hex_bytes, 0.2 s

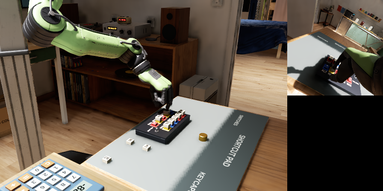R 68 373 838, 10 99 9, 84 -4 -54, 14, tips 14 26 125, 16 67 126, 6 44 74, -10 40 66. Base. Camera 445, 0 37 93, 100 0 0

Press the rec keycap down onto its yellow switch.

800800800800800800D97800800800800800800800800800800800800800800800
